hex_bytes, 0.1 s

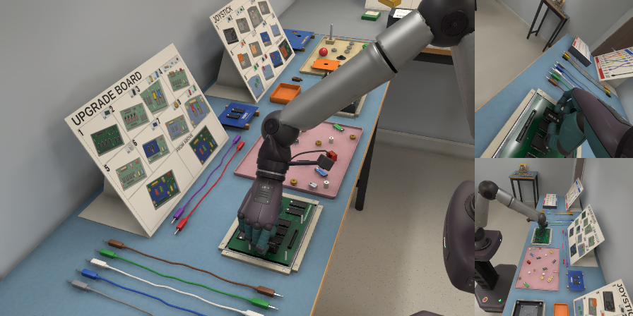R 43 680 661, 0 100 -1, -38 0 -92, 12, tips 17 28 106, 17 66 108, 7 43 74, -10 40 66, -22 39 59. Base. Camera 693, -2 57 82, 100 3 0

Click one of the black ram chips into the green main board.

800800800800800800E4380181C8008017E7801800800800800800800800800800800800800
